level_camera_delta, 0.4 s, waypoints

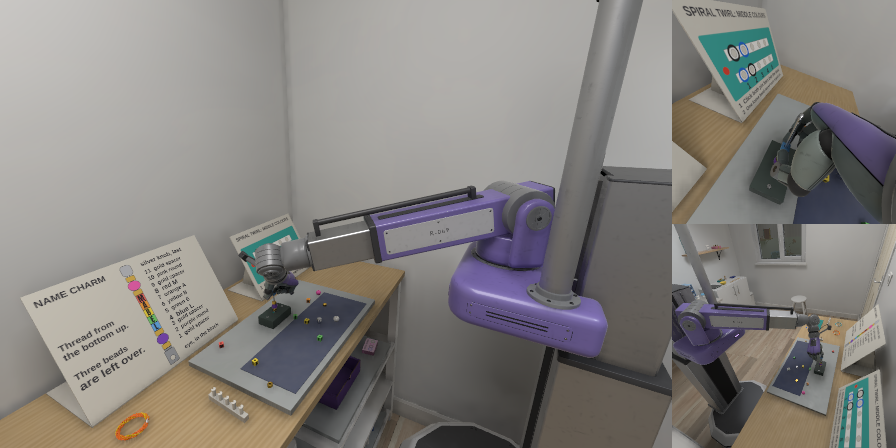R -192 497 852, -35 92 18, 47 0 88, 0, tips 17 35 104, 19 59 104, 7 34 80, -8 30 72, -18 31 65. Camera 1398, 0 30 95, 100 0 0

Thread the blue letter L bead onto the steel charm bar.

R500522500500500500500t500501499i500499500m500500500r500500500l501500501
